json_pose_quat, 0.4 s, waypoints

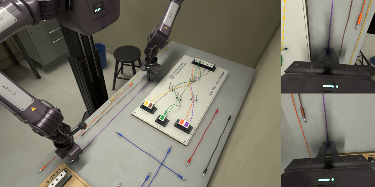R 306 -472 12, 0 0 -100, 100 0 0, 15. L 310 123 12, 0 0 -100, -100 2 0, 15. Base. Camera 735 -578 772, -39 55 -74, 82 57 -1
{"right": {"position": [0.306, -0.472, 0.012], "rotation": [0.000, -0.709, -0.705, 0.000], "gripper": 0.015}, "left": {"position": [0.310, 0.123, 0.012], "rotation": [0.000, 0.700, -0.714, 0.001], "gripper": 0.015}, "base": [0.000, 0.000, 0.000]}

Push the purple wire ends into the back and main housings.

{"right": {"position": [0.306, -0.472, 0.011], "rotation": [0.001, -0.711, -0.703, 0.000], "gripper": 0.001}, "left": {"position": [0.310, 0.124, 0.011], "gripper": 0.000}}
